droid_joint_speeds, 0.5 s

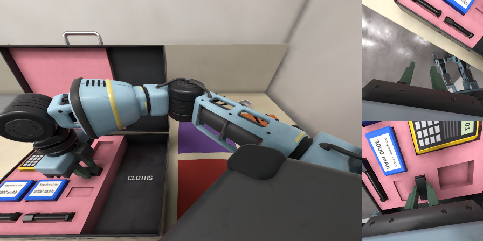R joints 121 4 -84 81 88 -95 26, 508 50 75, 0 1 -100, 77 -64 -1, 21. L joints 127 66 -72 130 107 -106 41, 379 288 165, 1 0 -100, -42 -91 0, 40. Torso joints 342. Base. Head -40 42. Camera 200 -54 429, 57 -48 -67, -64 -77 0

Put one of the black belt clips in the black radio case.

[-0.01, 0.00, 0.00, 0.00, -0.01, 0.00, 0.00, 1.00, 0.00, 0.00, 0.00, 0.00, 0.00, 0.00, 0.00, 0.64, 0.000, 0.000, 0.000, 0.000, 0.00, 0.00]
